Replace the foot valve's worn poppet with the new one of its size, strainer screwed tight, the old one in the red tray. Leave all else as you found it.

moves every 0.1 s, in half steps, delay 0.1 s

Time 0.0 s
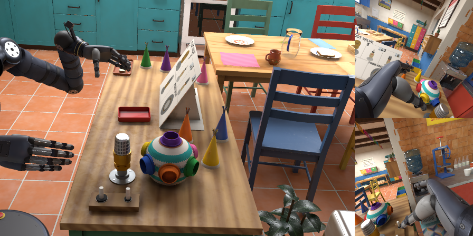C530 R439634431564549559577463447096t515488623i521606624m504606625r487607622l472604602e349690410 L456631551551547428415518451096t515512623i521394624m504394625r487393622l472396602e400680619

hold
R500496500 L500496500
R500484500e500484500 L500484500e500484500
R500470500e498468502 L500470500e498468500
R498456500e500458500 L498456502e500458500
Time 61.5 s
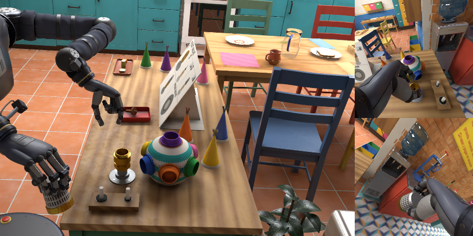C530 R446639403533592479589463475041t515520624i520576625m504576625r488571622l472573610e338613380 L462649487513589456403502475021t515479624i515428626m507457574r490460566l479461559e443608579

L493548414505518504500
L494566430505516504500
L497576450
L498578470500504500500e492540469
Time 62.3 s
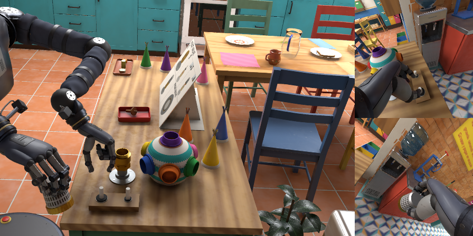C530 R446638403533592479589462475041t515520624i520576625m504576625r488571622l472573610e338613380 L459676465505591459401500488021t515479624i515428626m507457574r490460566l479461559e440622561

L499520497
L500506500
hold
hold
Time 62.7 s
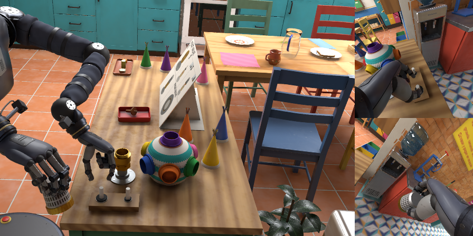C530 R446639403533592479589463475041t515520624i520576625m504576625r488571622l472573610e338613380 L459680465505591459401500488021t515479624i515428626m507457574r490460566l479461559e440624561

L500518500t500496500i500504500
L502536501t500497500i500504499
L503540499t500491499i501510498m500500498r500500498l500500499
L503534499t500499500i500502500m500500501r500500501l500500501e487540500
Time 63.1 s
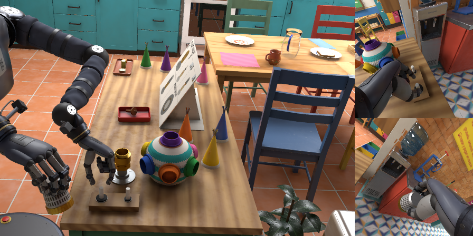C530 R446639403533592479589463475041t515520624i520576625m504576625r488571622l472573610e338613380 L460686464505591459401500488014t515474624i516433625m507457573r490460565l479461559e439627560

L500528500t500495499i500506499m500500499r500500499l500500499
L499524502t499502501i499497501m499499501r500500501l500500501
L499514502t500502501
hold
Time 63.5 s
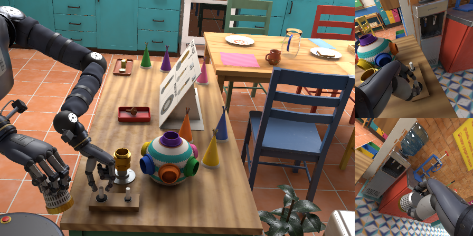C530 R446639403533592479589463475041t515520624i520576625m504576625r488571622l472573610e338613380 L460691464505591459401500488014t515474624i515433625m506456574r490460566l478461559e437633560

Lm500500501
hold
Lt500494500i500505500
Rt501529492i500481496 Lt500493500
Lt500494500i501506500
Lt500494500i501506500
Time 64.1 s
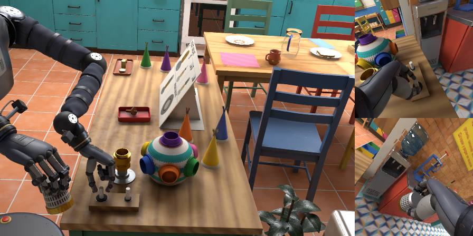C530 R446639403533592479589463475041t514520624i520576625m504576625r488571622l472573610e338613380 L460691464505591459401500488008t515469625i515437626m506456574r490460566l478461560e437633561

Lt500495500i501506500
Lt499494500i500506500
Lt500496498i500504498
Lt501490496i502510496m500500498r500500498l501500498
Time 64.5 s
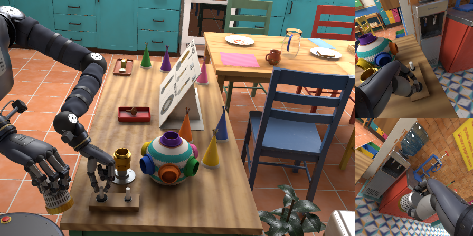C530 R446639403533592479589463475041t514520624i521576625m504576625r488571622l472573610e338613380 L460691464505591459401500488002t515465625i516441626m506456574r490460566l478461560e437633561

Lt502483493i503516493m500500497r500500497
Lt502482494i503516494m500500497l501500497
L498496499i502516494m500500497r500500497
L498478499m500500497r500500497l501500497
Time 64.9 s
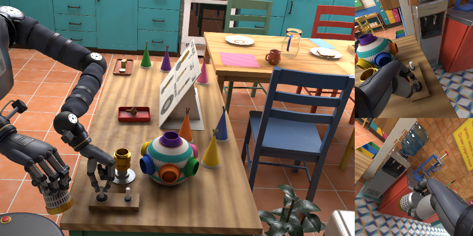C530 R446639403533592479589463475041t514520624i521576625m504576625r488571622l472573610e338613380 L460691464505591459401500488000t514464624i517442625m506456571r490460563l479461557e437633561

L500456500t503484494m500500497r500500497
L500436500500498500500m500500497r500500497l500500498
L500422500500496500500m500500497r500499497l500500498e513458498
L500412500500492500500e512456496
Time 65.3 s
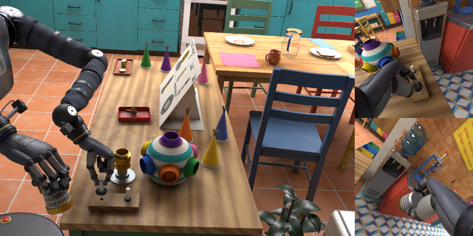C530 R446639403533592479589463475041t514520624i521576625m504576625r488571622l472573610e338613380 L460680464505591459401500487000t514464624i516442625m506456568r490460560l479461554e439626561

Rt503529492 L501406504500488500500m500500497r500499498l500499498e507468492
L505410521500486500500e508470507
L512424543500486500500m500500497r500499498e510466525
L520450567500486500500e509476550
